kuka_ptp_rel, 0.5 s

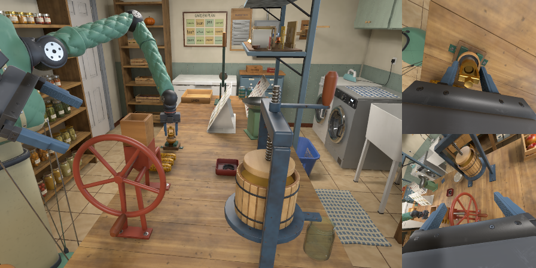R joints 77 54 -67 115 -93 50 32, 783 -111 486, 42 69 -59, 58 -70 -41, 110. L joints 11 108 -59 120 -98 40 149, 379 682 92, 0 0 -100, 81 59 0, 49. Torso joints 882. Base. Camera 1234 -358 650, -49 78 -39, 85 53 -1

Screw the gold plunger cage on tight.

L: PTP_REL {A1 -0.04, A2 0.11, A3 -0.03, A4 0.21, A5 -0.49, A6 -0.05, A7 0.46}
L: GRIP(3.0)
